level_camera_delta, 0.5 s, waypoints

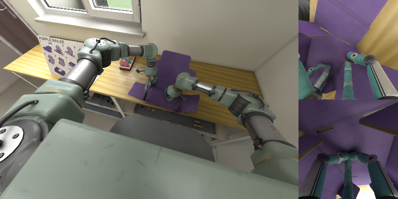R 145 646 407, -19 97 17, -93 -12 -35, 0, tips 0 -6 141, 4 6 142, -8 4 144. L 17 582 500, 5 99 -11, -61 12 78, 68, tips 0 6 145, 96 -56 128, -8 -6 147. Base. Head 15 59. Camera 659, 0 86 51, 100 0 0

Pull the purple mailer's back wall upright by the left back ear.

R496515496499501501500t500498503i499497500m506497497 L490514473499494501486t500493496i501499499m511510492 B500500500 E499500
